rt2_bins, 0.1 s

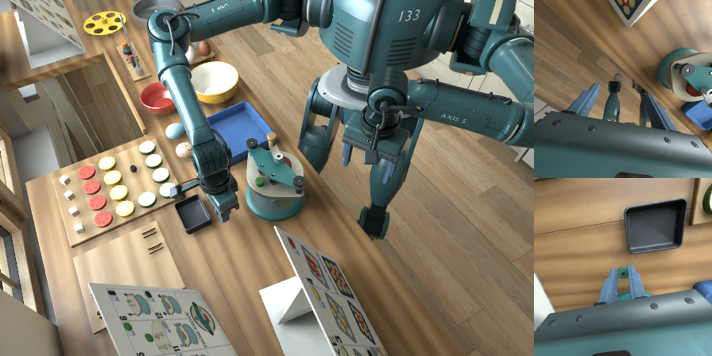R 507 -222 52, 1 -1 -100, -56 -83 0, 19. L 379 72 213, 0 1 -100, -16 -99 -1, 80. Base. Camera 921 92 869, -54 -25 -80, -38 92 -3

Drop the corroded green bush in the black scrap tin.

0 130 112 132 128 129 127 225 128 128 128 128 128 128 70 128 128 128
